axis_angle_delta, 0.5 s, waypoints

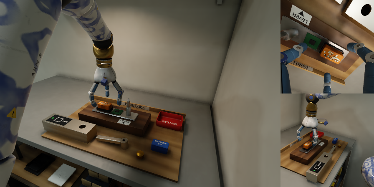R 582 49 111, 0 0 -100, 16 99 0, 98, tips 0 -57 147, 49 28 147, -49 28 147. Camera 56 -186 411, 89 15 -43, 19 -98 4

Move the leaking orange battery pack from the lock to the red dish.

position: 0.0 0.0 -2.3; rotation: -0.01 0.01 1.00 0.5; gripper: 6.1; thumb: 0.0 1.9 0.0; index: -1.7 -1.0 0.0; middle: 1.7 -1.0 0.0
